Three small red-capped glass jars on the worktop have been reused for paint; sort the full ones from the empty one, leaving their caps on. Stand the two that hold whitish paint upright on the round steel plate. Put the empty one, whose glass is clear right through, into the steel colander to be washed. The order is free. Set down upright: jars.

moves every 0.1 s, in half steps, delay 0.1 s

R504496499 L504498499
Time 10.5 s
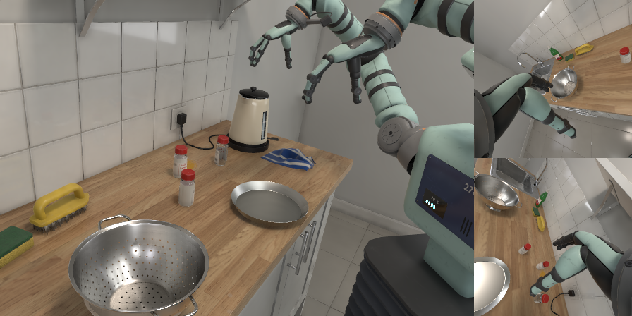C524 R526542497500600500404500473080t513490603i518589604m503590605e602532540 L546537411500600500596500527081t513510603i518411604m503411605e604508352

R492512509498506501500
R477534526496514499500
R465552543491520499500e457574530
R457562549489526497500
R454566548489532499500
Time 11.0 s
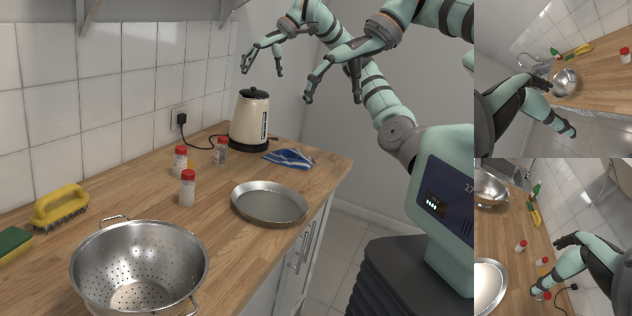C524 R520550504501600495401500485080t513490603i518589604m503590605e597541544 L546537411500600500596500527081t513510603i518411604m503411605e604508352

R457564549489536499500 L501496497
R464558545489534499500
R470554543488534502500e487562506
R472552543489534504500e491558505
R470552545489534504500e495552504
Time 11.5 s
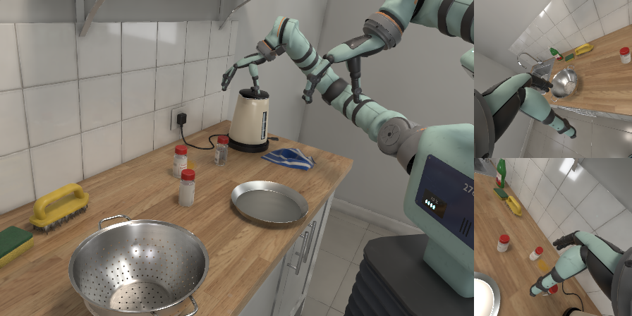C524 R508568517497598482401500517080t513490603i518589604m503590605e587565548 L546537411500600500596500527081t513510603i518411604m503411605e604508352

R470552545489534504500e499550503 Le495502504
R473554546489534504500
R479552547489534506500
R484550549492534507500
R492550553492534507500
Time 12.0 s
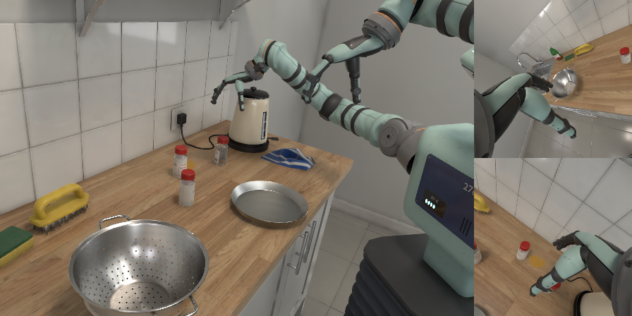C524 R500583530486595474412501547080t513490603i518589604m503590605e587579549 L546537411500600500596500527081t513510603i518411604m503411605e604508352

R497552558490534507500
R511548562490532509500e526558502
R528544567492532509500e537560503
R540546565492532509500
R545552561492532509500
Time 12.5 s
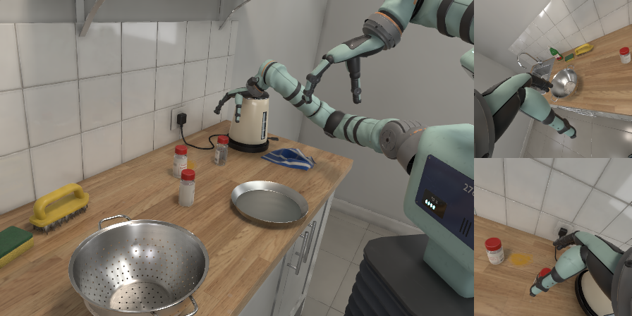C524 R501596546472592471428500570080t513490603i518589604m503590605e594593550 L546537411500600500596500527081t513510603i518411604m503411605e604508352

R534556546496526508500
R516556522497518505500
R504540505499510503500
hold
R501500497
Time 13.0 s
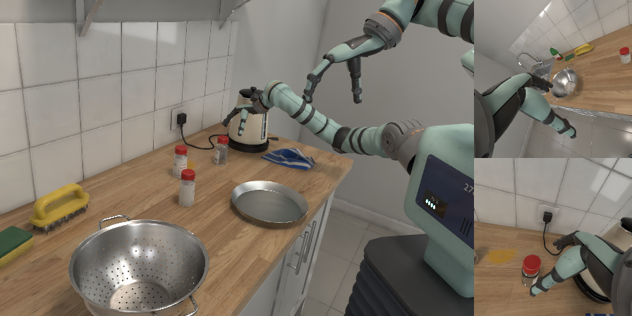C524 R507611556461588474445500583080t513490603i518589604m503590605e604606548 L546537411500600500596500527081t513510603i518411604m503411605e604508352

hold
hold
hold
R504494499
R505492496
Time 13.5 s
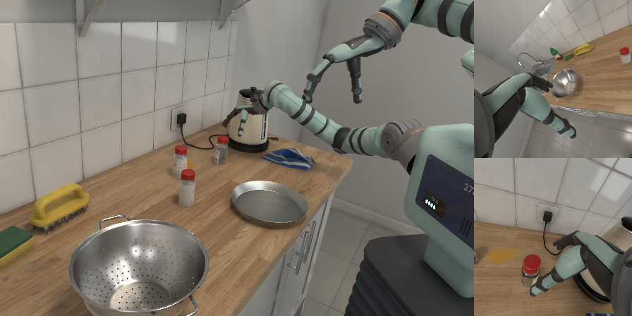C524 R507611556461588474445500583080t513490603i518589604m503590605e604606548 L546537411500600500596500527081t513510603i518411604m503411605e604508352

R505492496
hold
hold
R491524492t500501500i500499500m500499500
R481550485t500506501i500494501m500493500
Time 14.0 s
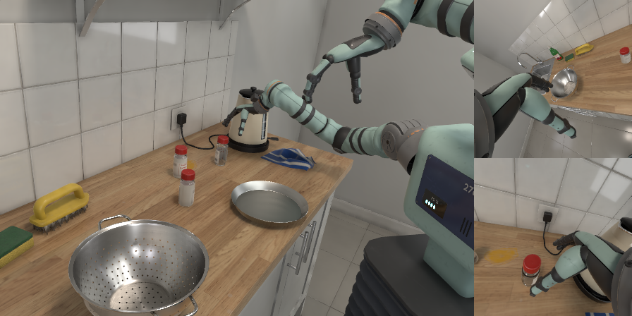C524 R507611556461588474445500583080t513490603i518589604m503590605e604606548 L546537411500600500596500527081t513510603i518411604m503411605e604508352

R477560482t500511501i500488501m500488500
R480556483t500515501i500486501m500488500
R485542486t500513500i500488500m500488500
R493528490t500512500i500489500m500488500
R498510494t500512500i500489500m500488500
